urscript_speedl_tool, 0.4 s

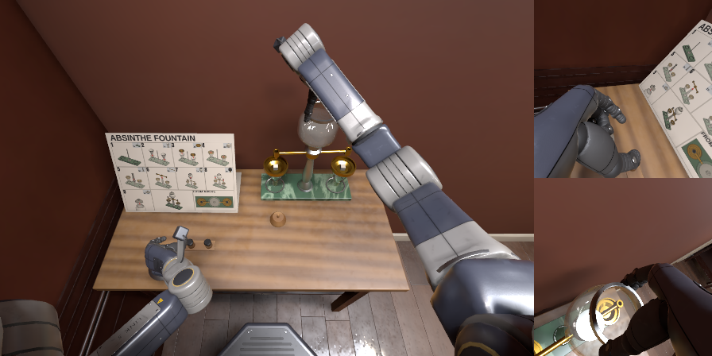R 149 446 554, -1 100 1, 82 0 58, 84, tips 15 -2 125, 24 97 126, 6 97 125, -10 42 56, -22 42 51. L -262 659 266, 1 71 71, 100 0 0, 26, tips 15 -18 124, 15 -75 126, 6 -44 74, -10 -40 66, -22 -39 60. Base. Head 0 54. Camera 834, 0 81 59, 100 0 0

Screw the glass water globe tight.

speedl(in_tool([0.002, -0.001, 0.001, 0.00, 0.00, 1.14]), a=5) # right
rq_move(35) # right
set_thumb([-0.004, -0.033, -0.003]) # right
set_index([0.001, 0.020, -0.002]) # right
set_middle([0.003, 0.020, 0.000]) # right
set_ring([0.000, 0.000, 0.000]) # right
set_little([0.000, 0.000, 0.000]) # right
speedl(in_tool([0.000, -0.001, 0.000, 0.00, 0.00, 0.00]), a=5) # left
rq_move(187) # left
set_thumb([0.000, 0.000, 0.000]) # left
set_index([0.000, 0.000, 0.000]) # left
set_middle([0.000, 0.000, 0.000]) # left
set_ring([0.000, 0.000, 0.000]) # left
set_little([0.000, 0.000, 0.000]) # left
set_base([0.000, 0.000, 0.000])
set_head([0.00, 0.00])
